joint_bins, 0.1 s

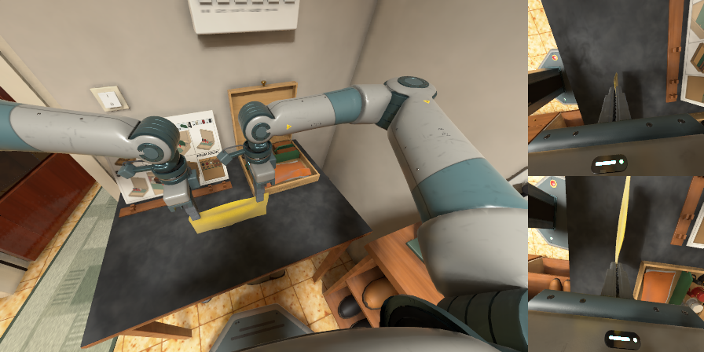R joints 95 27 -93 122 -86 87 -3, 474 -69 147, 0 0 -100, 99 13 0, 3. L joints 106 34 -105 130 96 -77 11, 447 126 147, 0 0 -100, 99 13 0, 3. Torso joints 611. Head -11 46. Camera 135 -16 597, 68 -14 -72, -20 -98 0

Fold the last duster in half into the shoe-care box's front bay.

129 136 128 129 128 128 121 0 128 120 130 122 130 128 130 0 127 128 128
